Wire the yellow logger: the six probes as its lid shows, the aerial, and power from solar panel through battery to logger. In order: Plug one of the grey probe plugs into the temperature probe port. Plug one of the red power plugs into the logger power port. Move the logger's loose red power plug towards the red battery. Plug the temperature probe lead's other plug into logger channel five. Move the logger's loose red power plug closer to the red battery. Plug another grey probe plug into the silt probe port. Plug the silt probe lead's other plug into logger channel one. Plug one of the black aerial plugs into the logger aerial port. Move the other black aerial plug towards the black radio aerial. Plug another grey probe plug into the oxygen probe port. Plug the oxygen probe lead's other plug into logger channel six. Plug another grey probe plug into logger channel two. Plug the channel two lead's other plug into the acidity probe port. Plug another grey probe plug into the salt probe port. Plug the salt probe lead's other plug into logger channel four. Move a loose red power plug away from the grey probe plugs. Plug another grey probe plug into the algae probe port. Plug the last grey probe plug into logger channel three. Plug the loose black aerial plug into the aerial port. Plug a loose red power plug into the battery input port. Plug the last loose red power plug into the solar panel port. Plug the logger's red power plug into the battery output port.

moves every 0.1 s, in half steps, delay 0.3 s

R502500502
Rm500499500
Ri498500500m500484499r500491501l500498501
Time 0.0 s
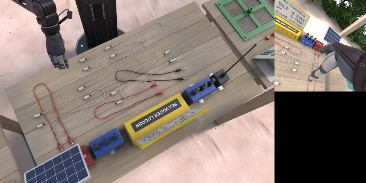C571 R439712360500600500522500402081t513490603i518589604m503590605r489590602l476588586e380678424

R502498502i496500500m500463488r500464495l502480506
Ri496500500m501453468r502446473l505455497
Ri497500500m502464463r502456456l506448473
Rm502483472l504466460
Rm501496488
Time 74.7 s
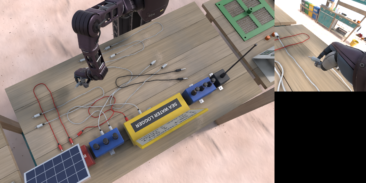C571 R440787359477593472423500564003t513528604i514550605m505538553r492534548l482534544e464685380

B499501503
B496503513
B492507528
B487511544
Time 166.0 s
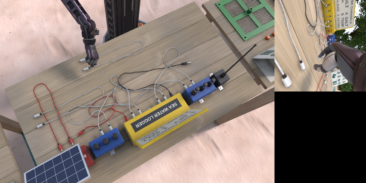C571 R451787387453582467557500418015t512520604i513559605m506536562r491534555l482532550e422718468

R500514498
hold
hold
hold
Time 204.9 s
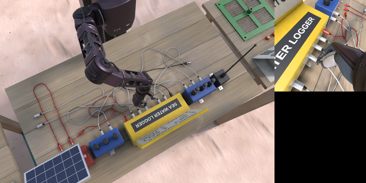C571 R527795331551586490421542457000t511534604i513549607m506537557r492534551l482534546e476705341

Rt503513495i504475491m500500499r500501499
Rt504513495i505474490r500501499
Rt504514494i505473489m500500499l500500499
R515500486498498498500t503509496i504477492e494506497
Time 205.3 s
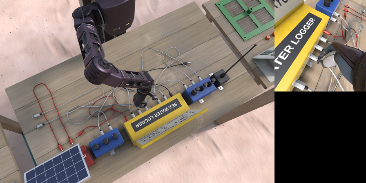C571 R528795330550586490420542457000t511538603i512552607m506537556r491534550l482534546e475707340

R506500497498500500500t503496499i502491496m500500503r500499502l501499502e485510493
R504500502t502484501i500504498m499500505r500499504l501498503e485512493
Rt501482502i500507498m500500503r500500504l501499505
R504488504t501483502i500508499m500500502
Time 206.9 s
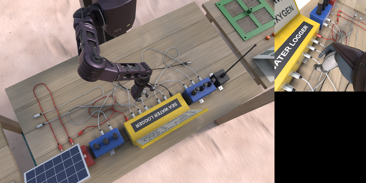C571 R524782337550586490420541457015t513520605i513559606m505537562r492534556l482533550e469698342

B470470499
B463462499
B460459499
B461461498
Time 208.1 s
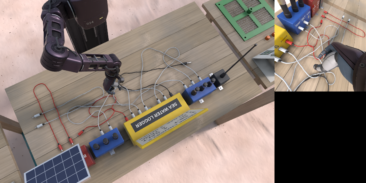C571 R490782346550586489419541457015t513520605i513559606m505537562r492534556l482533550e435698351

hold
hold
R495500494502510502500
R484500485506522503500
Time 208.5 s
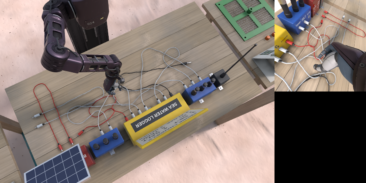C571 R490782346550586490419541457015t513520605i513559606m505537562r492534556l482533550e435698351

R471500471513542507500
R460500460517558508500
R453502450523570508500
R450502447525574506500
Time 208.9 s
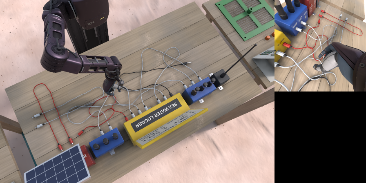C571 R488783344547587487415541466015t513520605i513559606m505537562r492534556l482533550e434698351

R448502445524576502500e465524489
R446502445524576498500e463524490
R446502445523576494500e457528490
R446502445523578490500e453532491
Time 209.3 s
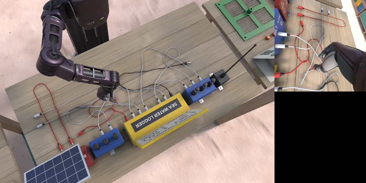C571 R479783333536592482409538515015t513520605i513559606m505537562r492534556l482533550e429702348

R446504445521576486500e451532493
R446504445520576484500e453532495
R444502447522578484500
R444502447522578482500
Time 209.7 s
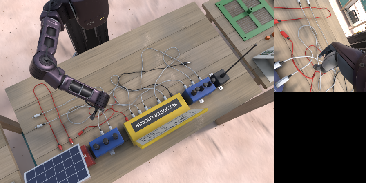C571 R468784322530593480432536564015t513520605i513559606m505537562r492534556l482533550e421708347

R444502447522578480500
R445504449518576476500
R443502449516578474500
R443502449513578471500
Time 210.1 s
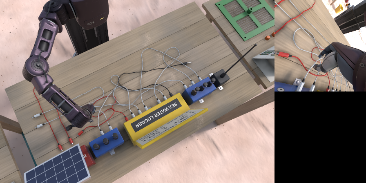C571 R456785310531593478485527595015t513520605i513559606m505537562r492534556l482533550e409717346

R443502449509580469500
R445504451503580468500
R445506453499582468500
R447508457495580468500e414546543
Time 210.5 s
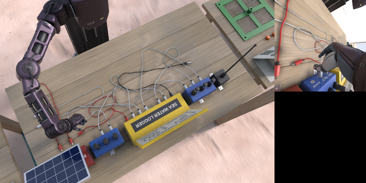C571 R446785300534590472534516593015t513520605i513559606m505537562r492534556l482533550e401722347

R456516464493566475500e430552539
R467522473492550481500e449546533
R484526485493528491500e476530519
R495522494496512496500e493522507
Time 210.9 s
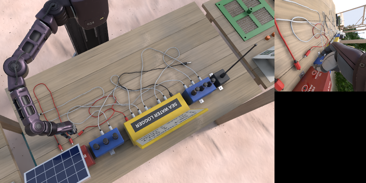C571 R435787290532582453579504561015t513520605i513559606m505537562r492534556l482533550e386729353

R500514500
hold
R502500504500500500500
hold
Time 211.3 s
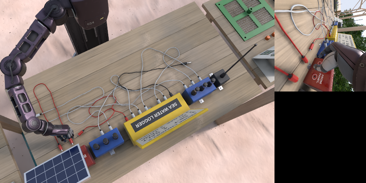C571 R431792286528579445589500546015t513520605i513559606m505537562r492534556l482533550e379736357

hold
R500508502500498500500
R500520502500496500500
R500536502500492500500
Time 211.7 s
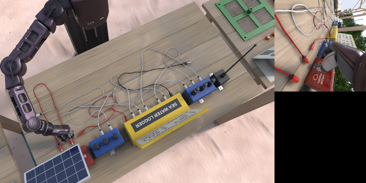C571 R431792287528579445589500546015t513520605i513559606m505537562r492534556l482533550e379736357

R498544500500492500500e523538494
R498542500500494500500e522542496
R498536502500496500500e518536498
R502524502e514524499
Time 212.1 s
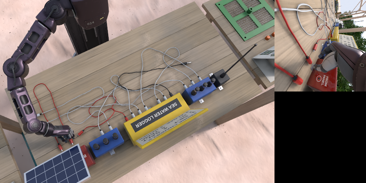C571 R431797287530579446587500549015t513520605i513559606m505537562r492534556l482533550e381738357

R500516502t500505500i500494500e508516501
R502508502
Rt500505500i500494500
Rt500504500i501493500
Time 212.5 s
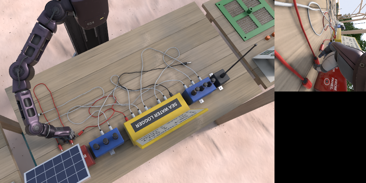C571 R431803286532579447586500551015t513520605i513559606m505537562r492534556l482533550e385745356

R500500502t500504500i501493500
Rt500505500i501493500
Rt500501500i501495499
Rt501509497i502488495m500500499r500500499l500500499
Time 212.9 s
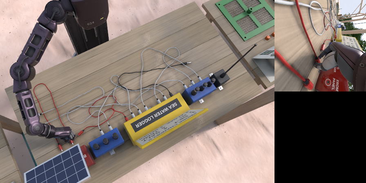C571 R431804286532579447586500551006t513526605i513552606m505537562r492534556l482533550e385746356

Rt502518493i504480491m500500497r500500497l500500498
Rt503525490i505476488
Rt503524490m500500497l501500498
R500496502m500500497r500500498l501501498
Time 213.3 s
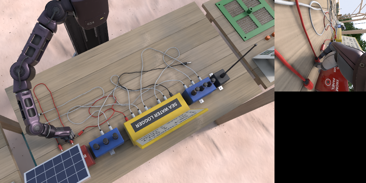C571 R431804286532579447586500551004t512527605i513549606m505537561r492534555l482533550e385746356

R500490502r500500498
R500476502t502520492i504479491m500500497r500500498l500500498
R502460502t501513496i502486495r500500498l500500498
R502442504t501510497i502488496m500500498r500500498
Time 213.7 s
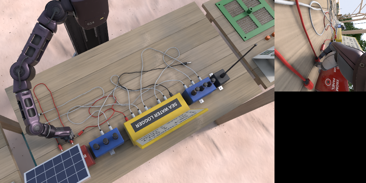C571 R431804286532579447586500551002t513528604i513548606m505537558r492534552l483533547e385746356

R503430508500498500500m500500498r500500498l500500498
R503434528500492500500m500500498r500501498l500501498
R503446550500482500500
R504468580500470500500
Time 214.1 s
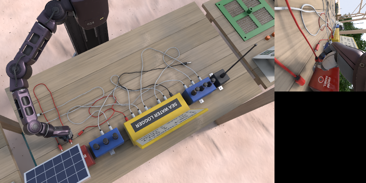C571 R431796287531579447586500551003t512527604i513549606m506537555r492533550l482533545e383743357

R504484602498462502500t502514495i503486494m500501499r500501499l500501499
R506496616498458502500t502516494i503483493
R506498620500456500500t503519493i503481492
R506500622500454500500t503521492i503480491r500501499
